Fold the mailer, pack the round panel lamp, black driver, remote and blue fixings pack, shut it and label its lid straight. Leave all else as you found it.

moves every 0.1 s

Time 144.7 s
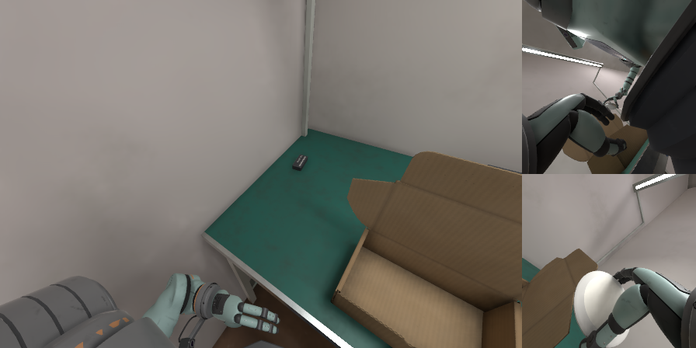C544 R615565258475570567472429565081t512485600i518598598m504596601e611533150 L492621263587544477458590511035t512485605i518437605m503437605e409614217 E534535

R454494483497485499500
R451502496488483495500t501515504m500494501
R454510507482484491500
R458517515480485488500
R462522519480486486500
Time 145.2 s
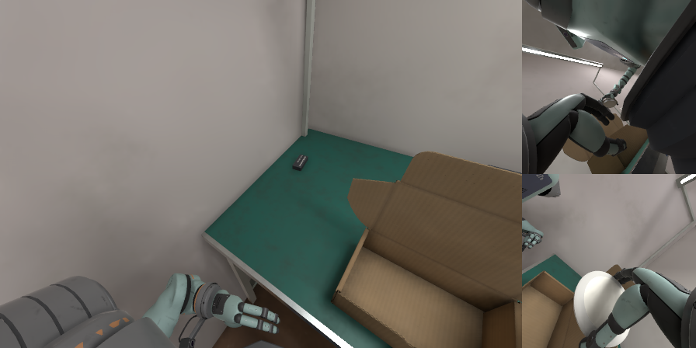C544 R591572258472589537444454569081t513485600i518598598m503596601e613531154 L492621263587544477458590511035t512485605i518437605m503437605e409614217 E534535

R465527520480488485500e523499549
R468533520482489484500e520497555
R471538517485490485500e514497559
R475544513489492488500
R481547509492494491500
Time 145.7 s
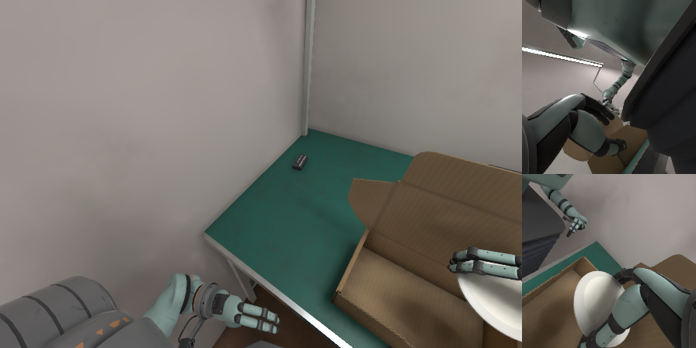C544 R576594266493600506424490564081t513485600i518598598m503596601e622531183 L492620263587544477458590511035t512485605i518437605m503437605e409614216 E534535

R489548505495496494500
R494548501498498496500
R498546499
R500544498
R501542498
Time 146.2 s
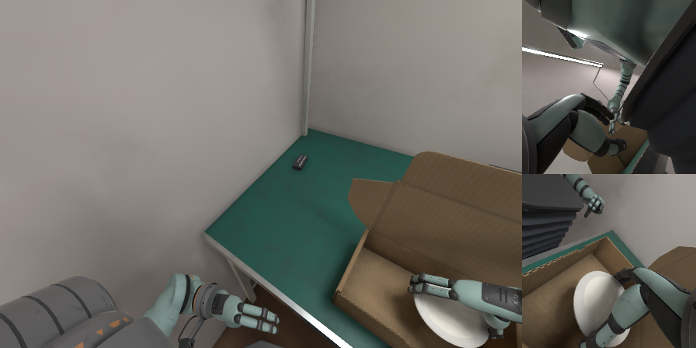C544 R574621267497600502422496562081t513485600i518598598m503596601e625539198 L492620263587544477458590511035t512485605i518437605m503437605e409614216 E534535

R501540498
R501532498
R500523498
R499511499
hold
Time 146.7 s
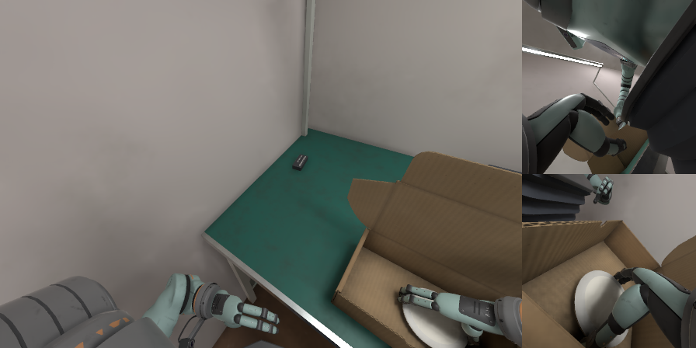C544 R574634267497600502422496562081t513485600i518598598m503596601e625548203 L492620263587544477458590511035t512485605i518437605m503437605e409614216 E534535

hold
Rt500508503i499496502m500497501 L505498520501494505500t500505500i500495500m500495500
Rt501500500i500500501m500500501 L511497541502488510500t500511500i500489500m500489500e501512523
Rt500499499i500501499m500501499 L513497548502486511500t500516500i500485500m500485500e500513529
Rt498499499i500501499m500501499 L513498548502485512500t500518500i500483500m500483500
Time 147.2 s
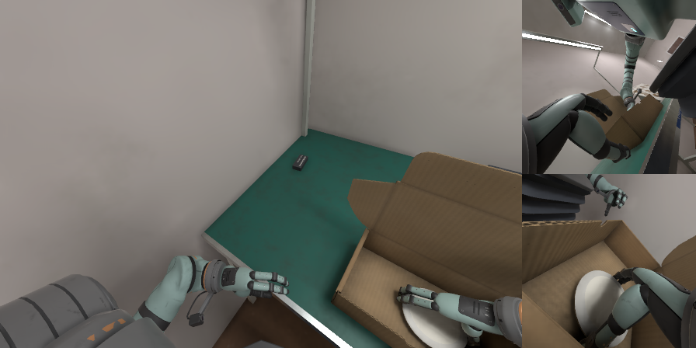C544 R574635267497600502422497562081t513483599i518600598m503598601e625548203 L497621280582556492444583505061t512497605i518424606m503424605e410618225 E534535

R500495499t501498499i500502498m500502498 L513497547501484512500t500516499i500485499m500484500
R500489499t500497499i500503498m500503498 L513496547500484511500i500490498
R499474499t498493496i500505496m500506495 L514497548500484511500i500496499e516515532
R499460499i500503498 L514497548500483512500e520515533
R499454499t498495496i500501499 L513497548499483511500e522513536
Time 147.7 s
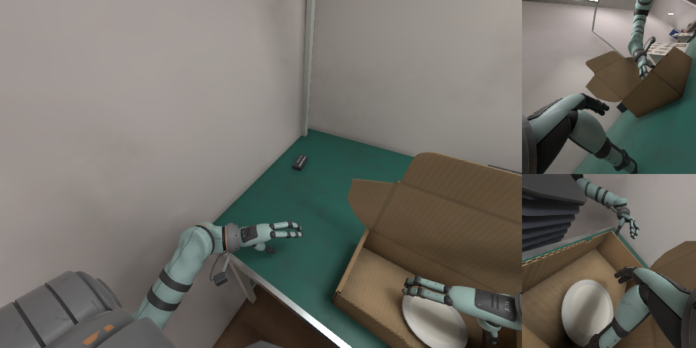C544 R575622267497600503422496562081t511476596i518605594m503604595e625542199 L504620307567573513429569486081t512510603i518411604m503411605e416626242 E534535

R500454499t502497497 L513497549498484511500e526512538
R507460497500503501500 L514497549497484511500e531510539
R516469494501508502500 L515497549497483511500e534507539
R529482490503513504500 L515497549496483511500e536504540
R536493487504515504500 L514497549496484511500e538500541
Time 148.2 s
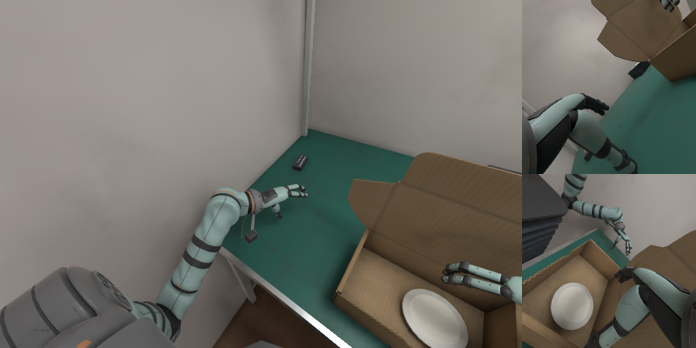C544 R584606264494600507432491573081t513474593i518604594m503605595e624535184 L512620335546586523424552460081t512510603i518411604m503411605e432630264 E534535

R524498490502510502500 L514497549495485511500e538496541
R508499496 L514497549494485511500e538491541
R500499500500501500500 L513498550493485510500e538487541
L513498551493485510500e537482541
L513498550493486510500e537477540
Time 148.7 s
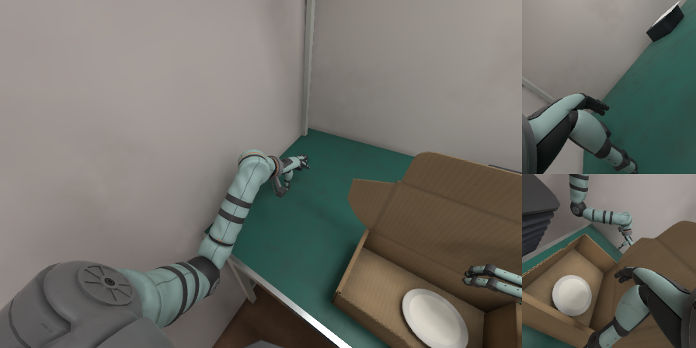C544 R588606262493599508437490577081t513474593i518604594m503605595e623535177 L519620362523595520430530435081t512510603i518411604m503411605e452624287 E534535

L513497550492487510500
L513498550491487510500
L513498551490487510500
L512499552490488509500
L511499548491489508500
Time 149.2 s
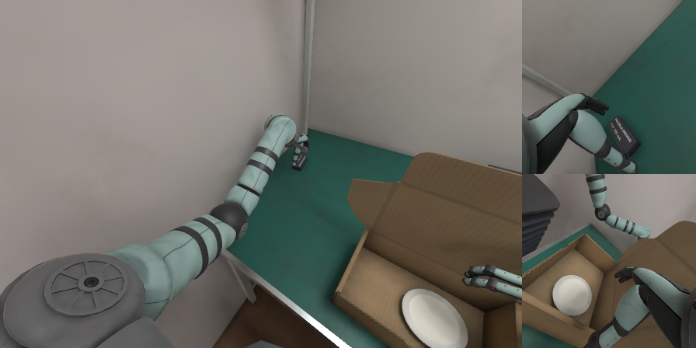C544 R588606262493599508437490577081t513474593i518604594m503605595e622535177 L525621390503600503444504417081t512510603i518411604m503411605e470603309 E534535

L506498528495493505500
L500497508
hold
hold
L499499499500500500500
